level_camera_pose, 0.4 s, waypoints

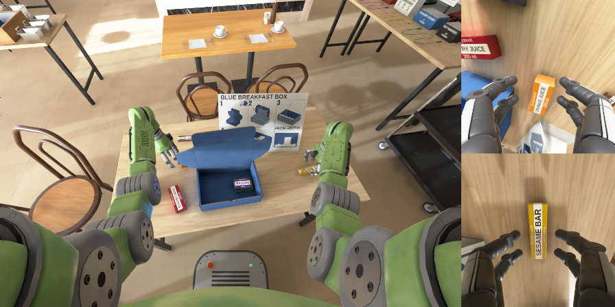R 400 781 434, 0 100 0, 21 0 -98, 56, tips 18 -36 147, 18 36 146, -18 36 146, -18 -36 146. L -264 748 457, 27 96 -12, -38 22 90, 68, tips 18 42 147, 18 -42 146, -18 -42 147, -18 42 147. Base. Head 0 57. Camera 829, 0 84 54, 100 0 0
R600695358500600500521500402056t500500500i500500500m500500500r500500500 L434687364527596488462522590068t500500500i500500500m500500500r500500500 B500500500 E500500

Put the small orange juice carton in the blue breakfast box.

L446690370514599503477500597068m500501500
